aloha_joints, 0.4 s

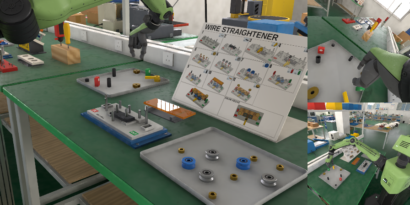R joints -45 120 60 60 90, 499 -524 113, -1 4 -100, 76 65 2, 18, tips 15 24 124, 15 70 125, 6 43 73, -10 41 65. Torso joints 566. Base. Camera -881 -400 423, 93 -13 -35, -14 -99 1
[-0.783, 2.090, 1.039, 1.042, 1.574, 0.18, 0.015, 0.024, 0.124, 0.015, 0.070, 0.125, 0.006, 0.043, 0.073, -0.010, 0.041, 0.065, 0.566, 0.000, 0.000, 0.000]

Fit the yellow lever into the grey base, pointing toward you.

[-0.840, 1.997, 0.910, 0.971, 1.669, 0.22, 0.015, 0.022, 0.124, 0.014, 0.072, 0.126, 0.006, 0.044, 0.074, -0.010, 0.041, 0.066, 0.566, 0.000, 0.000, 0.000]
